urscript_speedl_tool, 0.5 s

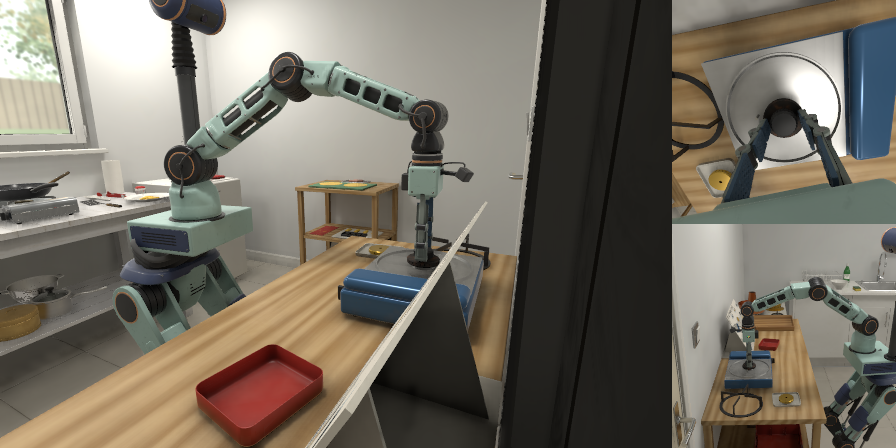R 192 247 776, 0 100 0, -38 0 -92, 51. Base. Camera 354, 0 24 97, 100 2 0

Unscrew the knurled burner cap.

speedl(in_tool([0.000, 0.000, 0.001, -0.01, 0.00, 0.00]), a=5)
rq_move(193)
set_base([0.000, 0.000, 0.000])
